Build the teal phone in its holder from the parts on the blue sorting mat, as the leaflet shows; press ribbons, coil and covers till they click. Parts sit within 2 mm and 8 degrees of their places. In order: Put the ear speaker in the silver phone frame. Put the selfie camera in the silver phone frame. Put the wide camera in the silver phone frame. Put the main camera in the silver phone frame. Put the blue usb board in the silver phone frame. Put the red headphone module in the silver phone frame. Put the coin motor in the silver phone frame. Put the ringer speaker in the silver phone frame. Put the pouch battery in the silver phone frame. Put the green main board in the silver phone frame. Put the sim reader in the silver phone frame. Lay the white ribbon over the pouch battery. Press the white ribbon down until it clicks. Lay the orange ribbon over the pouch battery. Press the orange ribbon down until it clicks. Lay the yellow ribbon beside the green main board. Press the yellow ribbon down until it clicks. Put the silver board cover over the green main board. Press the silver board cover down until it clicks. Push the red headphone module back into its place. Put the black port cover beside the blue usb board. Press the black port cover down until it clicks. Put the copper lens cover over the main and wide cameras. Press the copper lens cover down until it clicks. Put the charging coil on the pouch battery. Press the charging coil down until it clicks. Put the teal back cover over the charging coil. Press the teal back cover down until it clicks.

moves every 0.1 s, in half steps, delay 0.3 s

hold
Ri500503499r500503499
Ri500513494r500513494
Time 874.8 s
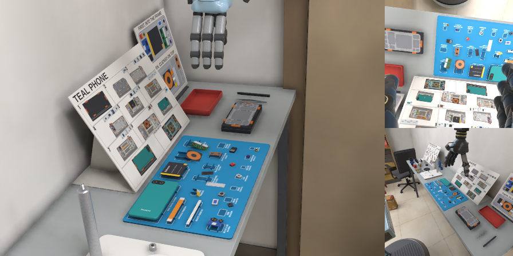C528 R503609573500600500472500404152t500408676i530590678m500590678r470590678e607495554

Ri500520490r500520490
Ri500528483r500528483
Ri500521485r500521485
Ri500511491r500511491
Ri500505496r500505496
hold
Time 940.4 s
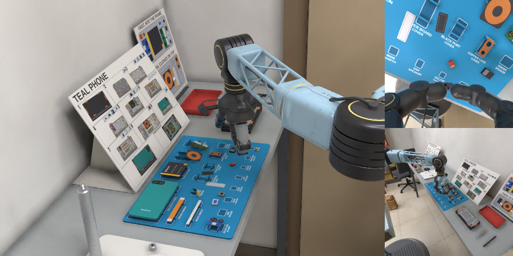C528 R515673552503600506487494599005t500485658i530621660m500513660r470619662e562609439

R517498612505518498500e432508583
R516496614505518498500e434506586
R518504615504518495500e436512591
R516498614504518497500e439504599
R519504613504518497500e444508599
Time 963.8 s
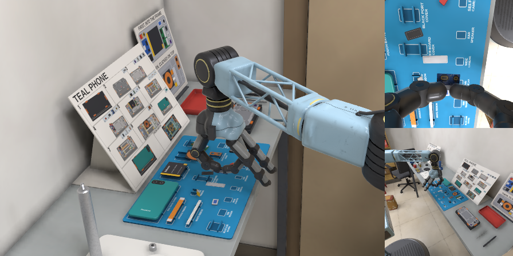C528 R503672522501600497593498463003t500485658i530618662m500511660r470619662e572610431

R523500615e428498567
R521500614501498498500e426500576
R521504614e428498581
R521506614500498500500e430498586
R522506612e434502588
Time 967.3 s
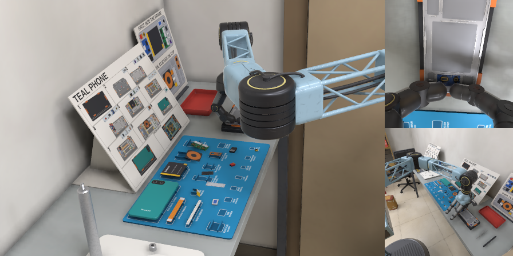C528 R517682604500600499595500468003t500485658i530620661m500511660r470619662e526614489

Rt500496501m500505501
Rm500504501
hold
hold
hold
R501486498
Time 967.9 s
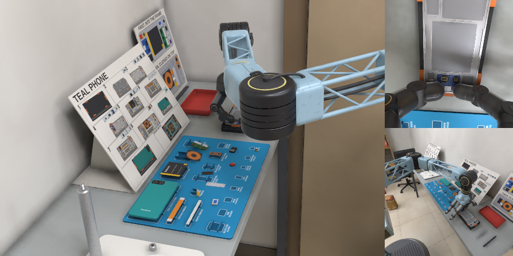C528 R517682604500600499595500468013t500481658i530624657m500517660r470624658e526614488

R500468491500504500500m500501501
R495454464500514500500m500499500e514474467
R492452434500526500500t500501500e528480438
R489464406500534500500e541490415
R488474395500536500500
R488488390500536500500e559496404
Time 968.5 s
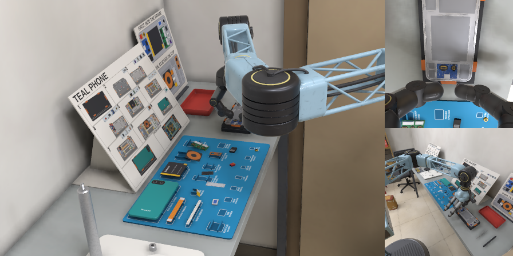C528 R517676599500600499592500462015t500480658i530625657m500518660r470624658e527610486

R487494388500536500500e563504406
R489504388498536499500e566512409
R487508392497536501500
R488526399497536501500
R489530408500532500500
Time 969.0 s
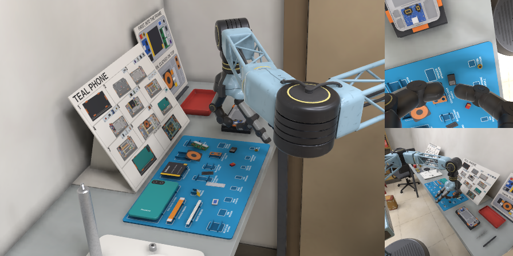C528 R514671573500600500576501435013t500481658i530625657m500517660r470624658e541609462

R493536435500522500500e544532459
R497534465498512499500e525538476
R498522490
hold
R502502501499500502500
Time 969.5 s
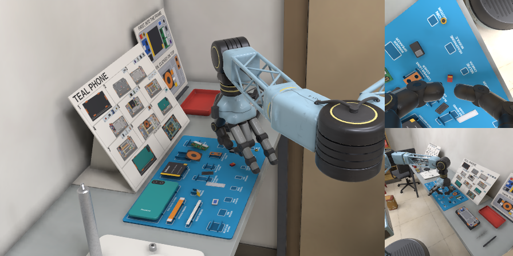C528 R511678551500600501556501417013t500481658i530625657m500517660r470624658e556612444

R500500500
hold
R498508499498498499500
R498524499
R497534501496496498500e495516506
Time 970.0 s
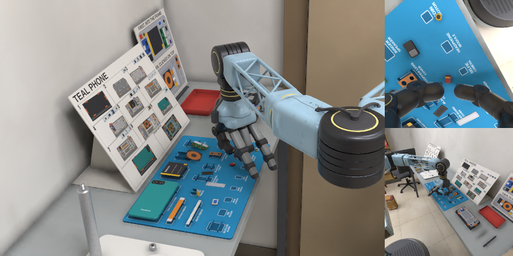C528 R511680550500600500555500417013t500481658i530625657m500517660r470624658e557615443

R497530501498498499500
R499522502
R500514500
R500506500
R500504500
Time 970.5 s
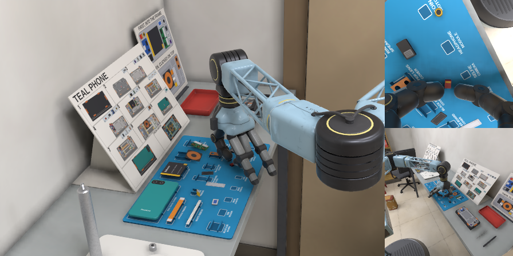C528 R511686550501600498557498418013t500481658i530625657m500517660r470624658e557617444

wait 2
Rt500501500m500498500
Rt500505500m500495500
Rm500495500
Rm500495500
Rt500504500m500495500
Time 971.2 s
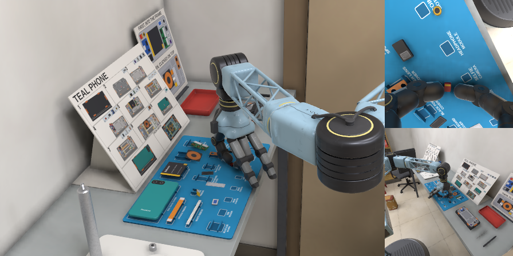C528 R511687550501600498557498418012t500481658i530625657m500517660r470624658e557618444

Rt500504500m500495500
Rt500499499i500499501m500499499
Ri500498502r500499500
Ri500497503r500499501
Rt500501499i500497503m500499499
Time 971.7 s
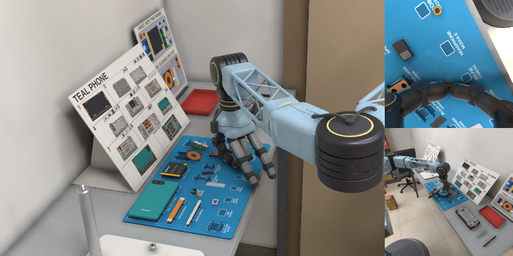C528 R511687550500600498557498418002t500486659i530625657m500512661r470624658e557618444

hold
Rm500499500r500501499
hold
hold
R500488500
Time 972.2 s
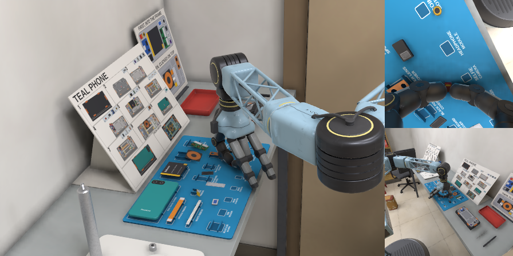C528 R511687550501600498557498418003t500485658i530622660m500511660r470622659e557618444

R501476503500498500500r500499501
R500460513498492499500e486478511
R501452529496486498500
R500448555494480499500r500500499
R500454578494474499500r500501499
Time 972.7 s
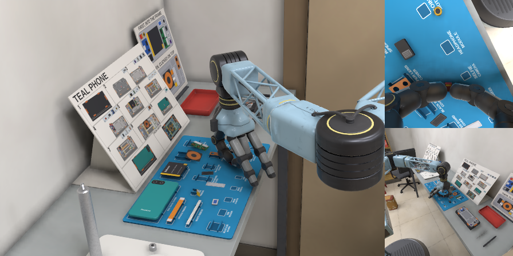C528 R511685550500600498557498418003t500485658i530621660m500511660r470622659e557616444

R500464598494470499500r500501499e425476588
R501476605493468497500r500499501
R503486610493468497500e426494604
R500490611495468497500m500498499e430492609
R502502612495468497500
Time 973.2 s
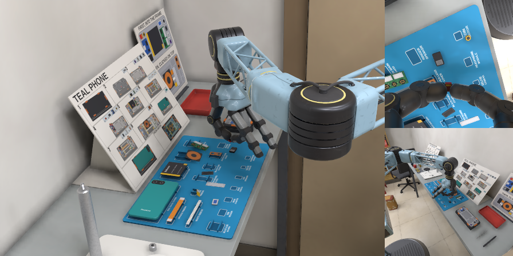C528 R511674565501600494571495430003t500485658i530621660m500511660r470622659e544607458

R499510608495468497500e446500609
R500520602495470497500e455512603
R502530589495472496500e466522590
R500534560497480496500e480520561
R501532536500490500500e489518532
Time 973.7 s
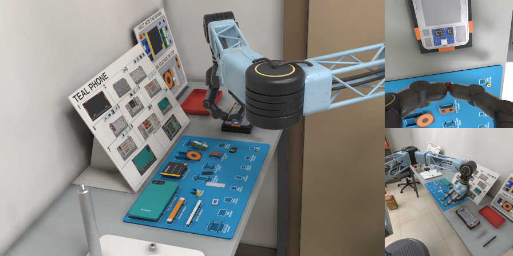C528 R511672592506599489588489454003t500485658i530621660m500511660r470620661e527605485

R501522512
R501508503502500501500
hold
hold
hold
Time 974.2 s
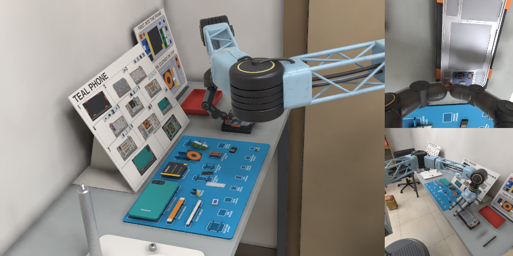C528 R511680606510599487594486468003t500485658i530621660m500511660r470620661e522610500

hold
hold
R499500497
hold
hold
hold
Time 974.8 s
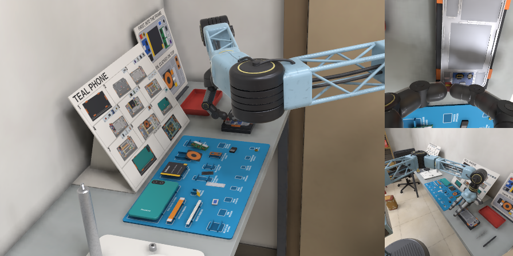C528 R511680606510599488594487467003t500485658i530621660m500511660r470620661e522610499

R502506501497498501500
R502510501496498500500
R499512502
R499508502
R500506500
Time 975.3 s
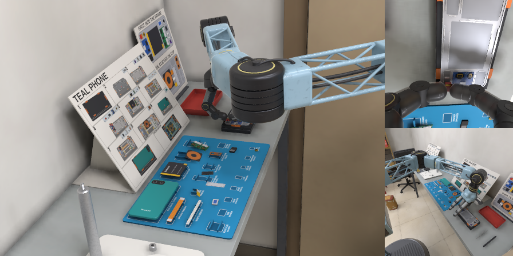C528 R511680605510599487594487468003t500485658i530621660m500511660r470620661e522610499

hold
R501502503
R500502504
R499502506
R498502504502500501500
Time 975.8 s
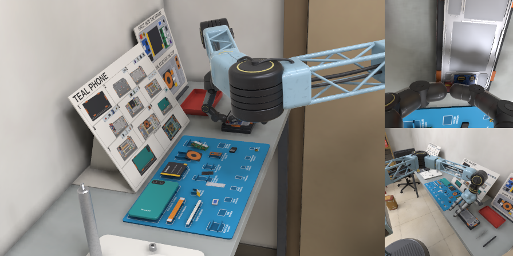C528 R511682606510599486594486469003t500485658i530621660m500511660r470620661e522610500

R499502502513500511500e509512471
R501502498522500519500
R503500495519500516500m500498499
R503500495512500508500
Rm500499500
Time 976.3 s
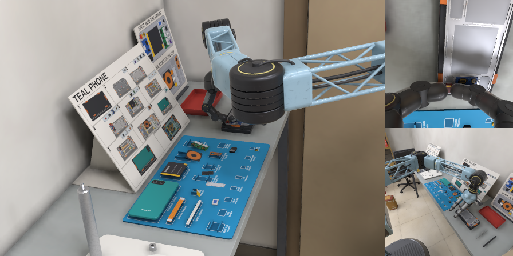C528 R511682607506599491594492468003t500486657i530621660m500512660r470620661e522610499

Rm500501500
Rt500499499
Rm500502500
Rt500498500m500503501
Rt500496500m500505500
